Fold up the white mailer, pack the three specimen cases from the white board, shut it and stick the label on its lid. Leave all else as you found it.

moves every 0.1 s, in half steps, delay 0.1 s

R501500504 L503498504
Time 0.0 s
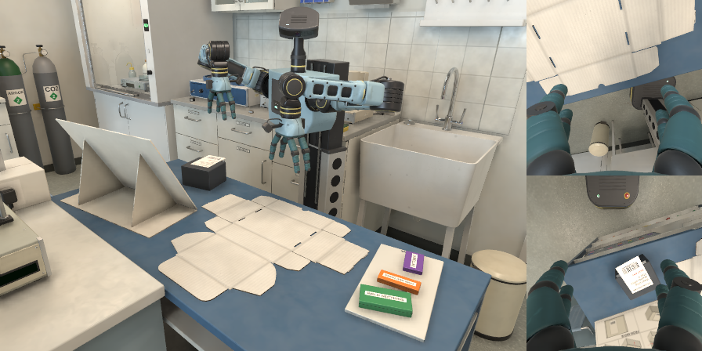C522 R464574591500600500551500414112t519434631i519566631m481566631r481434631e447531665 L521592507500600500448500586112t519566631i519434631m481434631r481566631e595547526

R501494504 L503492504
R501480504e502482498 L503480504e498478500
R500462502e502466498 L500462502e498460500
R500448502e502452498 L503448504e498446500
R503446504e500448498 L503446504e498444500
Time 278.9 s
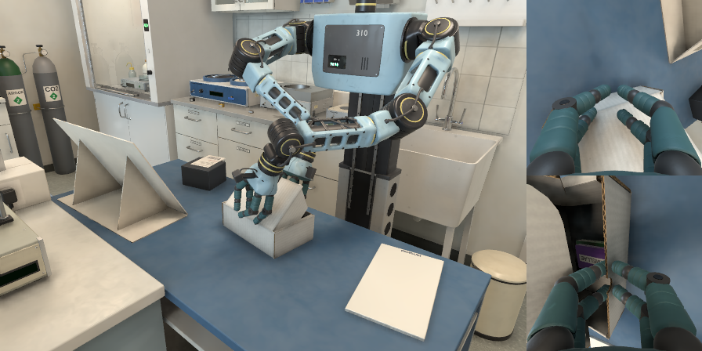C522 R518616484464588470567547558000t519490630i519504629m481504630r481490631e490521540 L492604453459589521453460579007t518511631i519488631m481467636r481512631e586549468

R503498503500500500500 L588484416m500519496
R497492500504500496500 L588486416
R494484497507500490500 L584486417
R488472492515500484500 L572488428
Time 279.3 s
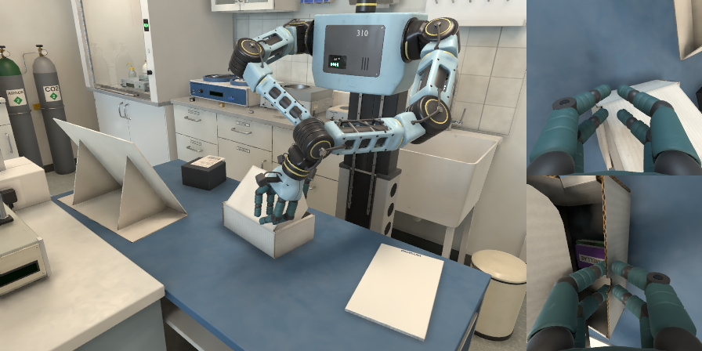C522 R518616484465589470567546558000t519490630i519504629m481504630r481490631e490521540 L505601439459589521453460579007t518511631i519488631m481486632r481512631e597549462

R482464489519500477500 L556492446
R477456484524500473500 L535494467
R474452481525500468500
R472454479525500468500
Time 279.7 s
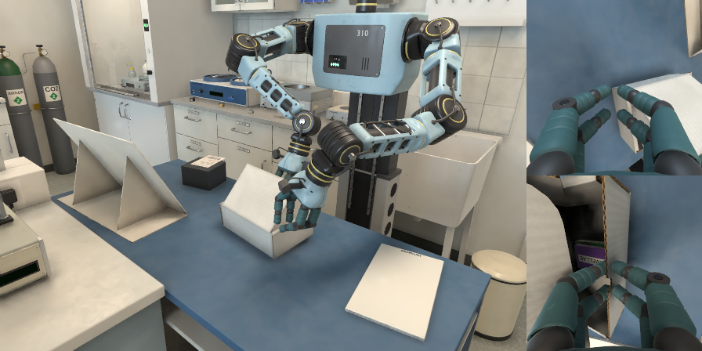C522 R516611483474594479572533561000t519490630i519504629m481504630r481490631e487517542 L515600429459589521453460579007t518511631i519488631m481488631r481512631e603548458

R473456476524500470500
R473460476524500473500
R474466478522500474500
R477472481519500477500
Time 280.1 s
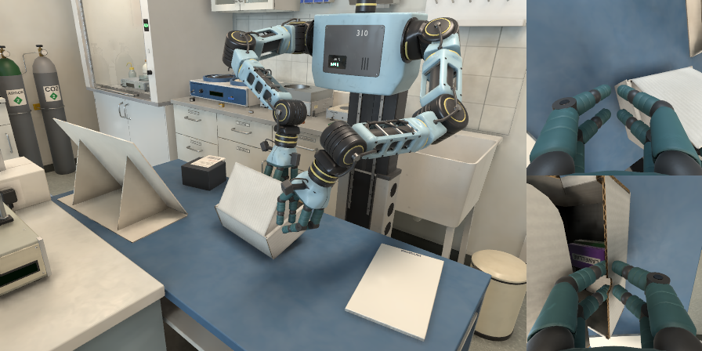C522 R512604479490599493575512565000t519490630i519504629m481504630r481490631e484516544 L515599428459589521453460579007t518511631i519488631m481488631r481512631e603548458

R478476482516500479500
R481480485515500481500
R482482487512500483500e518506484
R488488492509500489500
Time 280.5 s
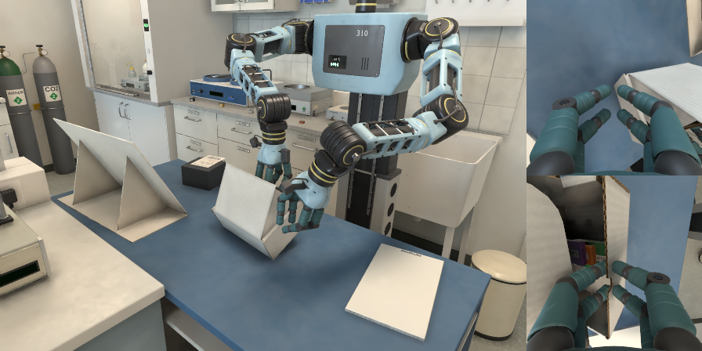C522 R508600476503600503576496565000t519490630i519504629m481504630r481490631e486517543 L515599428459589521453460579007t518511631i519488631m481488631r481512631e603548458

hold
hold
Rt500513494i500485492m500481489r500521488
hold
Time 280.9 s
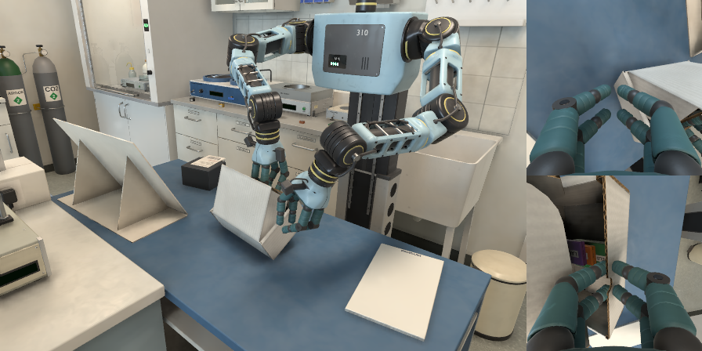C522 R507599475508599507576489565000t519490630i519504629m481504630r481490631e487517541 L515600428459589521453460579007t518511631i519488631m481488631r481512631e603548458

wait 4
R500500506
hold
hold
hold
R504502507496500504500
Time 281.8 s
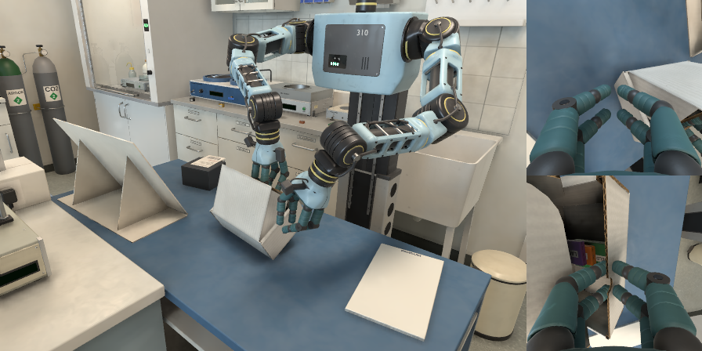C522 R507599475508599507576490565000t519490630i519504629m481504630r481490630e487517542 L515600428459589521453460579007t518511631i519488631m481488631r481512631e603548458

R511508512493500510500
R519516521485500516500
R526522525481500523500
R531530531476500527500
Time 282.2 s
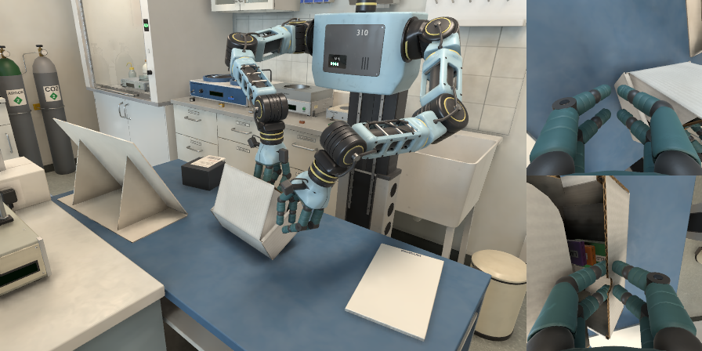C522 R508601476502600502576497565000t519490630i519504629m481504630r481490630e486516542 L515600428459589521453460579007t518511631i519488631m481488631r481512631e603548458

R536534532473500530500
R536540532472500531500
R534542531470498533500 L500496506
R531544528472498531500e522506480 L496482520505500493500
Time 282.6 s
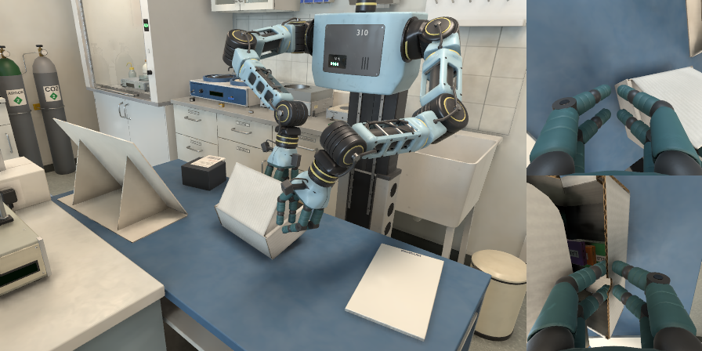C522 R513606480485598488575519564000t519490630i519504629m481504630r481490630e485515543 L515600428459589521453460579007t518511631i519488631m481488631r481512631e603548458

R529542525475498529500 L487462539510500488500
R523536522476500525500 L475440567518500478500
R519530518481500520500 L464428591522500474500
R512522513484500515500 L453438611519500477500
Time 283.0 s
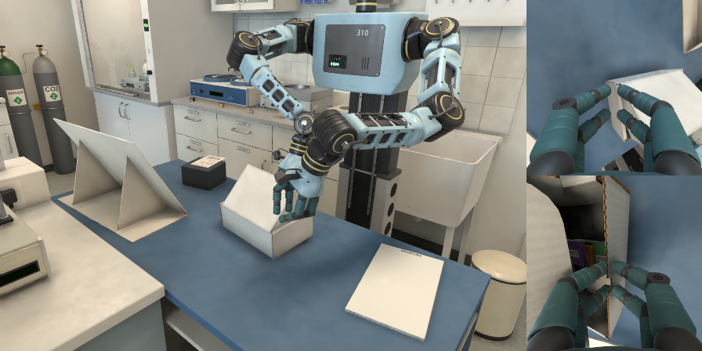C522 R517613483470592475570539560000t519490630i519504629m481504630r481490630e488516540 L513594434465590526450459576007t518511631i519488631m481488631r481512631e600547458

R510516510490500510500 L447458625515500481500
R504508507494500505500 L441482634
L441498634
L449506616e463512531
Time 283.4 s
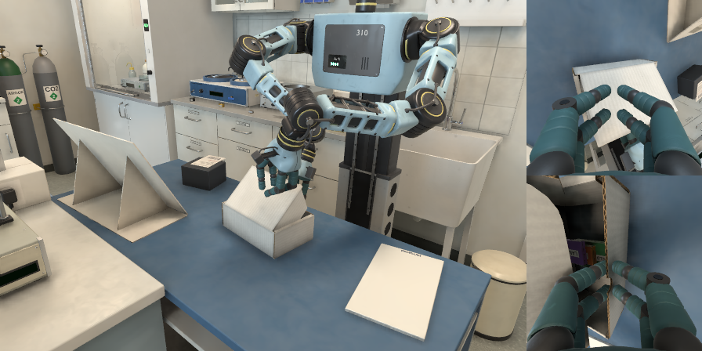C522 R518616485465589470567546558000t519490630i519504629m481504630r481490630e491519539 L505588453474591533446458573007t518511631i519488631m481488631r481512631e592545461

R501498501499500501500 L461506591
L477504557
hold
hold
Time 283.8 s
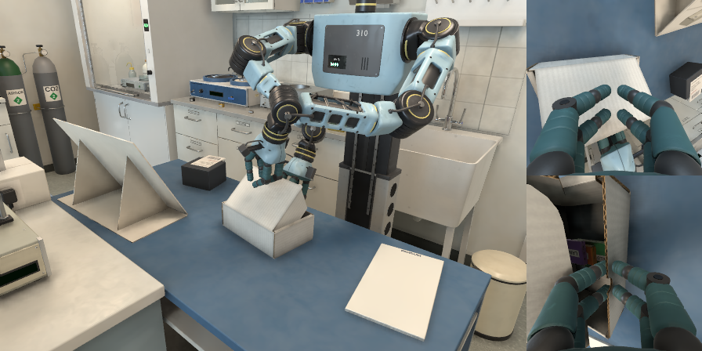C522 R518616485464588470567547558000t519490630i519504629m481504630r481490630e491519538 L499589466475591533446458573007t518511631i519488631m481488631r481512631e587547465

hold
hold
R499500501t500510496i500489495m500485493r500517492 L505506506
Rt500503499i500496499m500495498r500506498 L508512509501502501500
R500500503496500504500t500499500i500501500m500501500r500499500 L514518515
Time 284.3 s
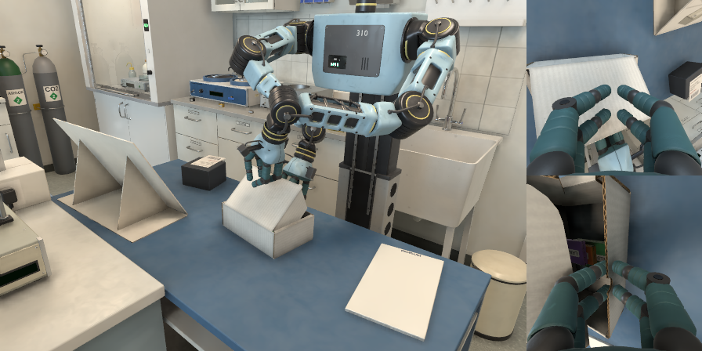C522 R518616484464588470567547558000t519490630i519505630m481504630r481490631e491519538 L499589468475591534446458573007t518511631i519488631m481488631r481512631e587548466

R503500506493500510500t500497500i500503500m500503500r500497500 L515520516
R504498504487500515500t500496500i500505500m500504500r500496500e510516496 L519524518
R504498504482500519500i500504500e510526499 L519524518
R503498503479500525500 L520528519
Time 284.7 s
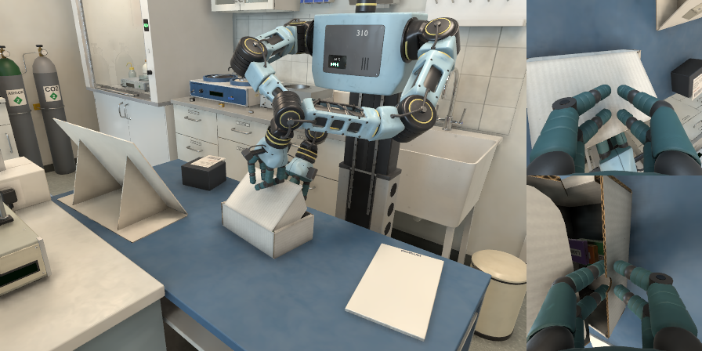C522 R518616485460585466564553555006t519486631i519508630m481508630r481486631e492520538 L501592470474590534447457573007t518511631i519488631m481489631r481512631e589550466

R503502503476500527500t500498500r500498500e518544499 L520528519
R503502503475500529500e520552504 L519530518
R501502501476500527500r500497500e517556509 L516528515
R501500501482500519500t500498500 L510520510
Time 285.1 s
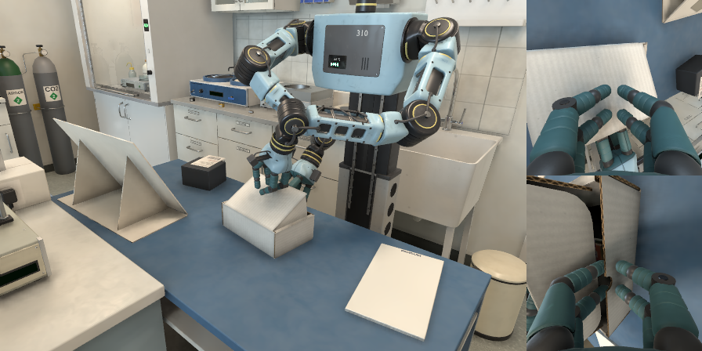C522 R518616485448573456556568548009t519485630i519510630m481509631r481485631e494526538 L504597472474590534447457573007t518511631i519488631m481490631r481512631e593553467

R501498501490500512500r500497500 L507512507
hold
Rm500500499r500498500 Lm500498501
Rt500499500r500498500 Lm500497501
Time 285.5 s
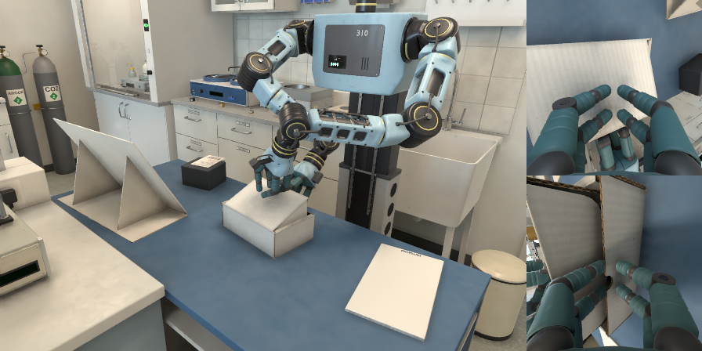C522 R518616485444567452551574544010t519484630i519510630m481510631r481484630e496531539 L504599473474590534447457573007t518511631i519488631m481490631r481512631e594554468

hold
Lm500496501
R500488503499500501500 L504506504
R504478504497500503500 L505512506
R510474510499500501500m500499499 L507518507
R519478518501500499500m500499500 L508520509m500495502
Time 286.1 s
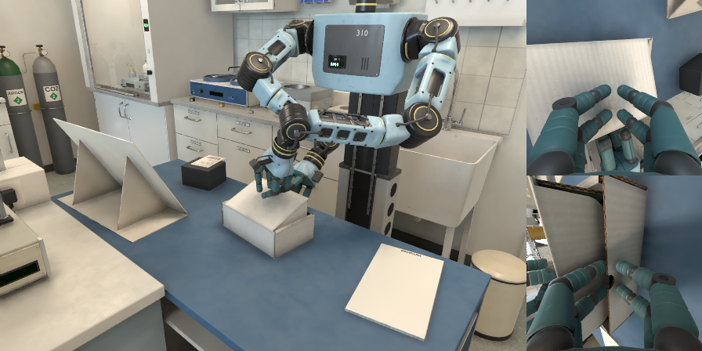C522 R518614485443566451550575543010t519484630i519510630m481510630r481484630e496531539 L505600473475590534447457573007t518511631i519488631m481490630r481512631e594555468

R530482527504500496500r500497501 L508524509
R535488538505500493500t500491501i500510500m500511501r500490501 L508528509
R531500569t500490501i500514501m500515501r500489501 L507532507
R516510600t500493501i500513501r500493501 L508532506
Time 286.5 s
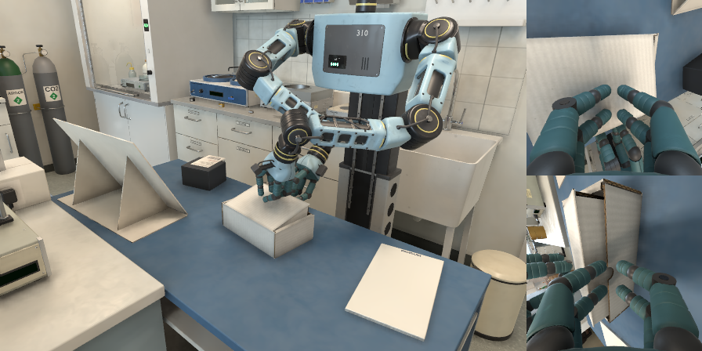C522 R522611488444568452551574544014t519482630i519512630m481511630r481481630e495530539 L506603474475590535447457573007t518511631i519488631m481489631r481512631e595556469

R488514620 L505530506
R464512626m500504500 L504526504
R444508625500500503500i500502500e436512570 L501518504
R433506622498502504500e427524598 L500514503m500496502
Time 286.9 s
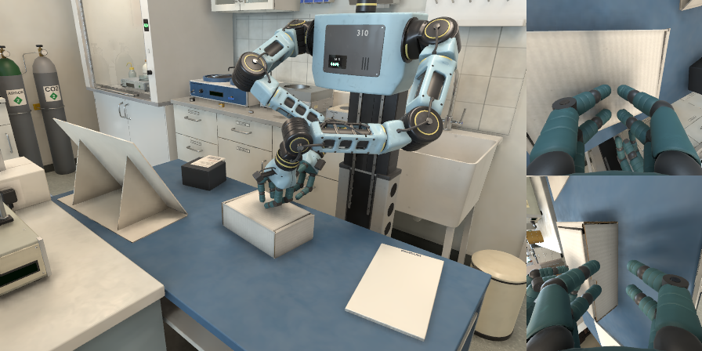C522 R522613504445569452552572545033t519475631i519524631m481524631r481474631e491531543 L507608475475590535447457573007t518511631i519488631m481489631r481512631e596557470

R429506620498502504500e422530624
R425504619497502503500e424524644
R425504619496500504500e432516659 Li500499501
R425504619e444506672 Li500498501
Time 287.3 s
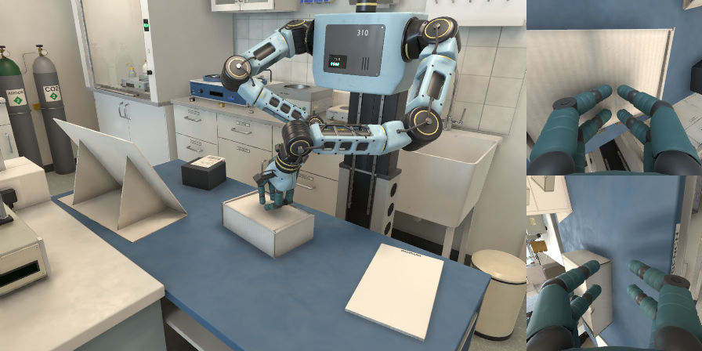C522 R513614521444568452551573544034t519475631i519525631m481525631r481474631e479535560 L507609475474590534447457573005t518511631i519490630m481489631r481512631e596557470

R425504619497500506500e456494679 Li500498502m500495502
R425502619e471480690 Li500497502
R425500619498496504500e488460699
R426494620499492501500e510438708 Li500496502
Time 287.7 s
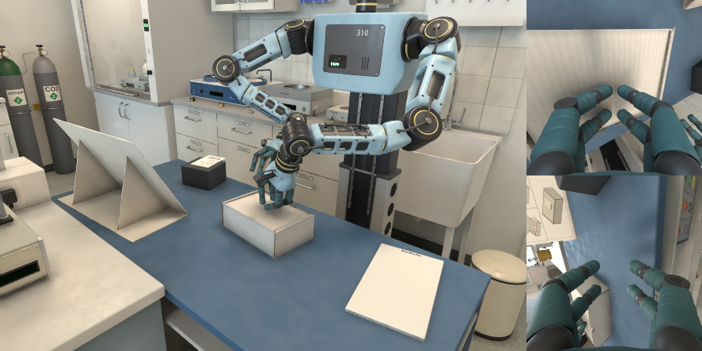C522 R500615539443566451550575543034t519475631i519525631m481525631r481474631e471535588 L507609475475590534446457573005t518511631i519490630m481489631r481512631e596557470

R427488622500486500500e540414722
R432484621501480499500e575398725 Li500495502m500495502
R433478622501474499500e602386708
R432474623504470499500e614380670 Lm500495501
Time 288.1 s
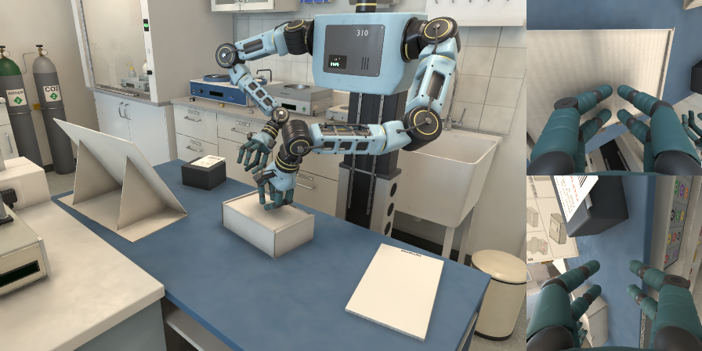C522 R489614557446566448548575545034t519475631i519525631m481525631r481474631e474523622 L507609475474591534446457573005t518511631i519490631m481489631r481512631e596557470

R430472625507468499500e609378620 Li500495502
R429474623509468497500e585392574 Li500495502
R424478609512468495500e559408540 L501506501501500499500
R420482585513470493500e536432518 Li500494502
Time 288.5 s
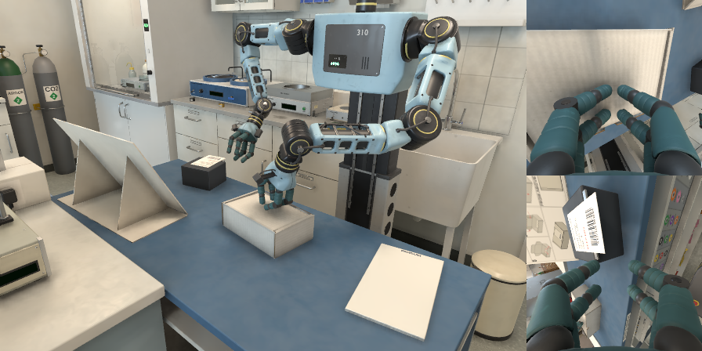C522 R477610578457567440540574554034t519475631i519525631m481525631r481474631e491505645 L506609475474591534446457573006t518511631i519490631m481488631r481512631e596557470

R429492541514478492500e518468508
R446498501513488493500e504494502 Lm500496502
R470502482
Li500493502
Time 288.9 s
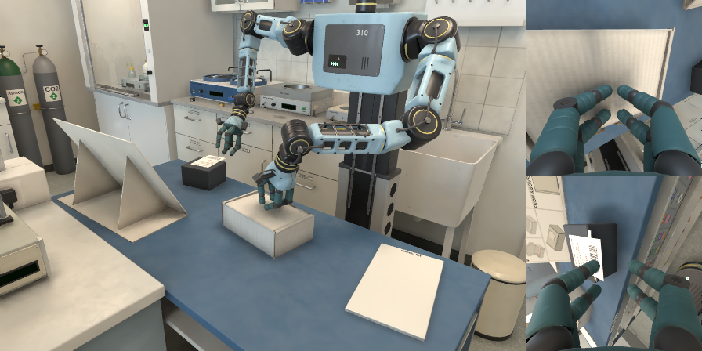C522 R466608587468573440535568564034t519475631i519525631m481525631r481474631e495497647 L506609475475591534446458573005t518511631i519490631m481488631r481512631e596557470

hold
hold
Li500492503
hold
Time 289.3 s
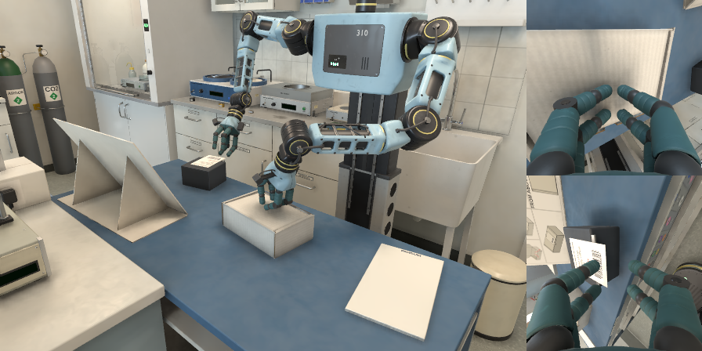C522 R464608585469574441535567565034t519475631i519525631m481525631r481474631e495498647 L506609475475591534446458573006t518511631i519490630m481488631r481512631e596557470

hold
Li500492503
R503498497 Lm500497501
R504498496 L501506501i500491503
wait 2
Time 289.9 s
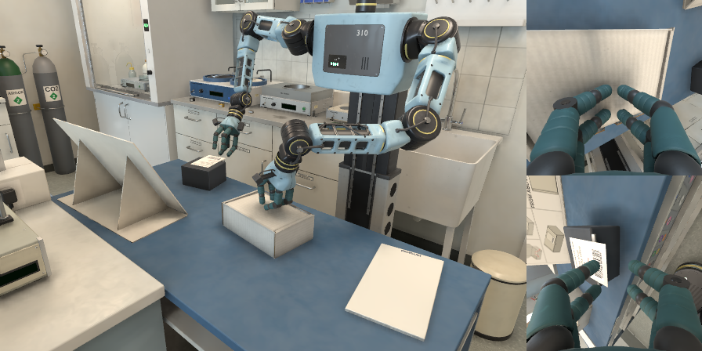C522 R464608585468574441535567565034t519475631i519525631m481525631r481474631e495498647 L506609475475591534446458573006t518511631i519489631m481488631r481512631e596557470

hold
hold
R487506480501500501500t500502500i500499500m500499500r500503500 L503484500t500508500i500481502m500489501r500508500
R473512462t500506499i500493499m500493499r500509498 L502462493500498500500i500480502m500487501
R467512446t500505500i500496500m500496500r500505500 L500446462493496495500i500480502m500487500
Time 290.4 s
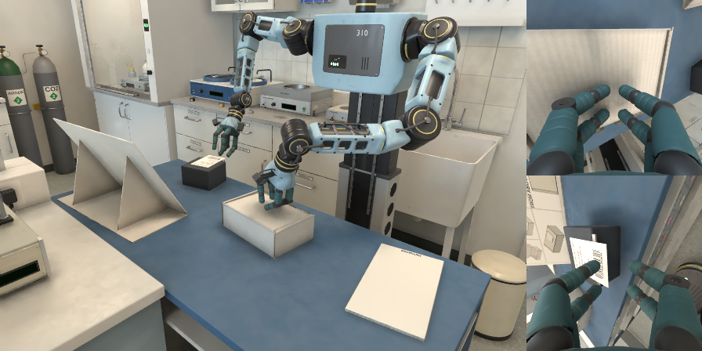C522 R464609585468574441535567565034t519475631i519525631m481525631r481475631e495499647 L506609475475591534446458573010t518513631i519488631m481486631r481513631e596557470

R471506448t500505500i500496500m500496500r500505500 L499444425489494491500t500503500i500492500m500498499
R482498463t500504501i500497501m500497501r500504501 L500454397485492487500i500505499m500503499
R491494478t500505500i500496500m500496500r500504500 L499466384484490485500i500509498
Rt500505500i500496500m500496500r500505500 L500478397482492487500i500508499m500503500
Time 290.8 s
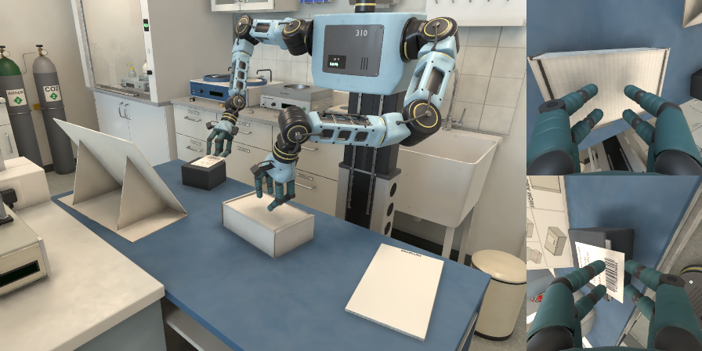C522 R458610576468575441535567566021t519482631i519519631m481520631r481482631e490503644 L506601464478593528442464573030t518520631i519474632m481478631r481519631e593553467

Rt500506500i500495500m500495500r500505500 L499486419485494490500i500505499
Rt500505500r500505500 L502492449
Rt500506500i500496500m500496500r500505500 L502494473
Rt500506500i500495500m500495500r500505500
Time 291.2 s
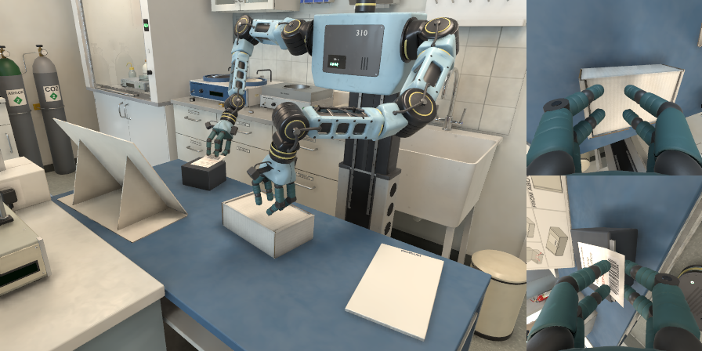C522 R458610576468574441535567566009t519489631i519515631m481515631r481488631e490503644 L505599451483596521438473573024t518520631i519480631m481480631r481519631e588546464

Rt500506500r500505500
Ri500495500m500495500r500505500
Rt500501499i500495500m500495500r500505500
Ri500499500m500498500
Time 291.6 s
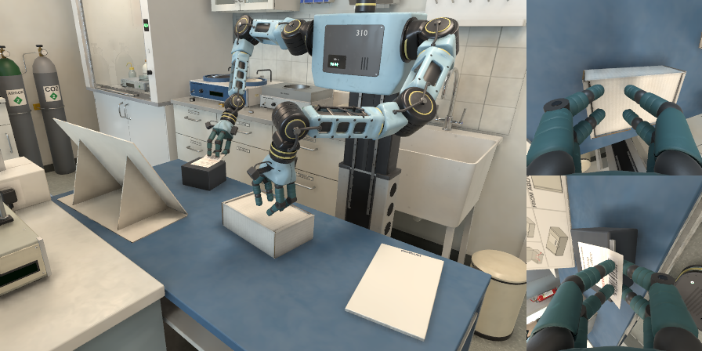C522 R458610576468574441535567566001t519494632i519511631m481511631r481492631e490503644 L505598450483596520438474574024t518520631i519480631m481480631r481519631e588546464

Rt500508496i500492496m500492496r500509495
Rt500514493i500484491m500484491r500517490
Rt500517492i500477487m500477487r500523486 L503500497
hold
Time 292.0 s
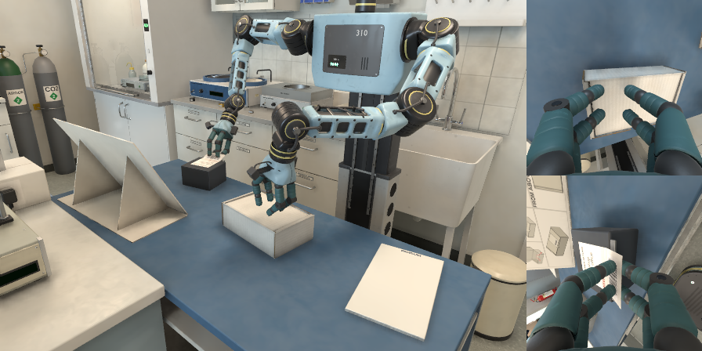C522 R458609575468574441535567566000t519496630i519508630m481508630r481495630e490503644 L505599450483596520438474574024t518520631i519480631m481480631r481519631e588546464

Rm500479488 L503500500
hold
hold
R502486496
R499468490
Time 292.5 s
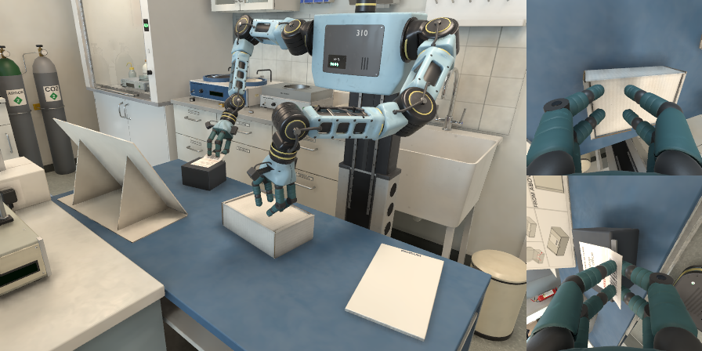C522 R458609575468574441535567565000t519496630i519508630m481508630r481496630e490503644 L505599450483596520438474574024t518520631i519480631m481480631r481519631e588546464

R491444478
R483422467
R479404460506500497500
R478394455512500495500
